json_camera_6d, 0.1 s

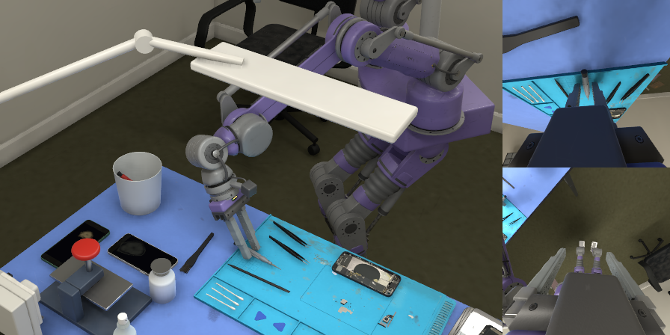R 5 -426 1491, -4 79 61, -21 -61 77, 80. L -2 176 1344, 37 87 32, 57 -48 66, 22. Camera 1730, 4 -79 -61
{"right": {"position": [0.005, -0.426, 1.491], "rotation": [-0.976, 0.097, -0.195, -0.213, -0.605, 0.767], "gripper": 0.080}, "left": {"position": [-0.002, 0.176, 1.344], "rotation": [-0.732, 0.068, 0.678, 0.570, -0.484, 0.664], "gripper": 0.022}}

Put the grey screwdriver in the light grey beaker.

{"right": {"position": [0.005, -0.426, 1.491], "rotation": [-0.976, 0.097, -0.195, -0.213, -0.605, 0.767], "gripper": 0.080}, "left": {"position": [-0.002, 0.176, 1.344], "rotation": [-0.732, 0.068, 0.678, 0.570, -0.484, 0.664], "gripper": 0.022}}
